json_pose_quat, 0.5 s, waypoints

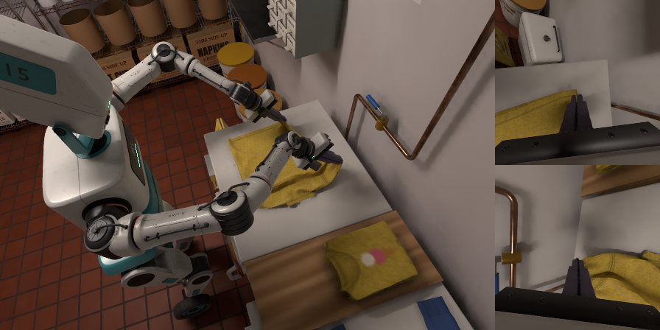R 759 -162 87, 72 -6 -70, -69 5 -72, 3. L 696 149 31, 62 -5 -78, 78 -6 62, 3. Base. Camera 333 -638 947, 13 57 -82, 92 -37 -11
{"right": {"position": [0.759, -0.162, 0.087], "rotation": [0.263, -0.625, 0.676, -0.288], "gripper": 0.003}, "left": {"position": [0.696, 0.149, 0.031], "rotation": [0.242, 0.693, 0.641, 0.225], "gripper": 0.003}, "base": [0.000, 0.000, 0.000]}

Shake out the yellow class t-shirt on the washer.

{"right": {"position": [0.701, -0.159, 0.116], "rotation": [0.265, -0.624, 0.676, -0.289]}, "left": {"position": [0.682, 0.150, 0.038], "rotation": [0.259, 0.686, 0.636, 0.240], "gripper": 0.000}}
